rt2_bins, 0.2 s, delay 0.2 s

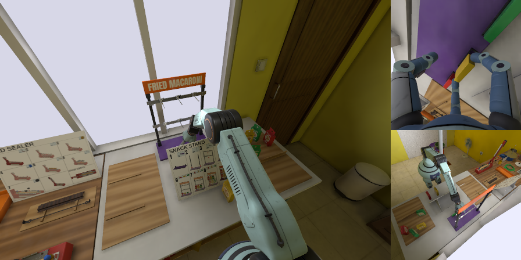R 710 5 852, 31 22 -93, -95 3 -31, 71, tips 0 -47 147, 36 20 147, -37 20 147. Base. Camera 47 180 1578, 70 -26 -66, -35 -94 0

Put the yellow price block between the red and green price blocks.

0 128 128 126 127 125 126 155 128 128 128 128 128 128 128 128 128 128 128 128
